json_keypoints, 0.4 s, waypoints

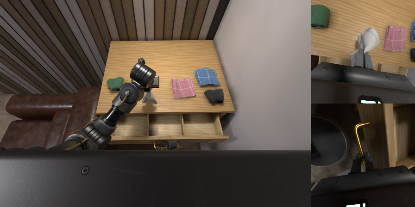R 261 -73 740, 35 14 -93, 94 -2 35, 12. L 526 34 996, 41 -5 -91, -3 -100 4, 2. Base. Head 0 62. Camera 115 -1 1578, 47 0 -88, 0 -100 0
{"right": {"points": [218.7, -90.3, 851.3, 245.4, -72.9, 734.5, 275.6, -73.5, 745.8]}, "left": {"points": [476.9, 40.3, 1105.3, 525.3, 23.1, 996.3, 525.9, 45.4, 995.3]}, "base": [0.0, 0.0, 0.000], "head": [0.000, 1.082]}

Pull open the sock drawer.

{"right": {"points": [208.1, -88.8, 850.1, 237.5, -70.1, 734.8, 256.4, -70.8, 741.3]}, "left": {"points": [476.7, 40.7, 1105.6, 525.2, 24.6, 996.5, 525.7, 44.6, 995.7]}, "base": [-0.2, 0.0, 0.000]}
